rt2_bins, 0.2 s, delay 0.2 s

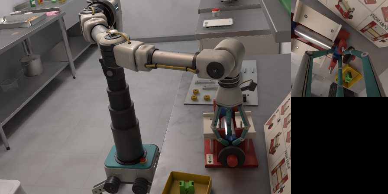R 587 -609 105, 0 2 -100, 4 -100 -2, 24, tips 0 -26 200, 13 8 199, -10 9 199. Base. Camera 590 -1459 727, -26 85 -46, 97 22 -13

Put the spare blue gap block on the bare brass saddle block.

0 128 128 143 128 128 128 181 128 124 128 136 133 129 114 134 128 128 128 128
